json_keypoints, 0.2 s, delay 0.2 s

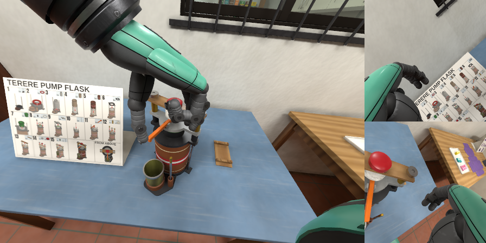R 335 -64 329, -13 1 -99, 18 -98 -4, 70, tips 15 4 125, 24 89 126, 6 89 125, -10 40 66, -22 39 59. L 428 370 471, 29 -20 -94, -76 54 -35, 72, tips 15 -3 125, 24 -90 125, 6 -90 125, -10 -41 66, -22 -39 60. Base. Head -19 27. Camera 191 -29 468, 71 -29 -64, -31 -95 8
{"right": {"points": [351.0, -65.6, 447.8, 326.8, -20.1, 330.5, 342.8, -108.6, 327.4], "thumb": [14.6, 4.2, 124.8], "index": [23.6, 89.4, 125.7], "middle": [6.3, 88.9, 125.0], "ring": [-10.0, 39.8, 66.3], "little": [-21.6, 39.3, 59.4]}, "left": {"points": [393.0, 393.9, 583.6, 392.8, 394.8, 455.2, 462.9, 345.2, 487.5], "thumb": [15.0, -3.4, 124.5], "index": [24.0, -89.8, 125.5], "middle": [6.3, -90.5, 125.5], "ring": [-9.7, -40.6, 65.9], "little": [-21.5, -39.1, 59.9]}, "base": [0.0, 0.0, 0.000], "head": [-0.327, 0.474]}

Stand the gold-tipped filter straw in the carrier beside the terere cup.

{"right": {"points": [352.2, -65.6, 451.4, 327.8, -20.2, 334.0, 343.8, -108.6, 331.0], "thumb": [14.7, 4.3, 124.8], "index": [23.6, 89.6, 125.7], "middle": [6.3, 89.0, 124.9], "ring": [-10.0, 39.8, 66.4], "little": [-21.4, 39.3, 59.4]}, "left": {"points": [392.9, 393.8, 584.0, 392.7, 394.7, 455.5, 462.8, 345.1, 487.8], "thumb": [15.0, -3.2, 124.5], "index": [23.9, -89.4, 125.4], "middle": [6.3, -89.8, 125.5], "ring": [-9.7, -40.8, 66.1], "little": [-21.4, -39.1, 59.9]}, "base": [0.0, 0.1, 0.000]}
